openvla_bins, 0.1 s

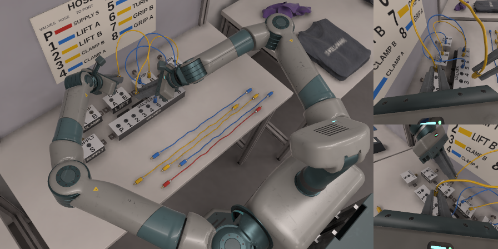R -176 -115 1220, -76 24 60, 14 -85 51, 13. L -269 -178 1268, 27 -19 94, 89 42 -17, 13. Base. Camera 2038, 9 -50 -86

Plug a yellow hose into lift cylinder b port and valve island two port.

125 135 139 128 128 128 0 126 133 138 128 128 128 0 128 128 128
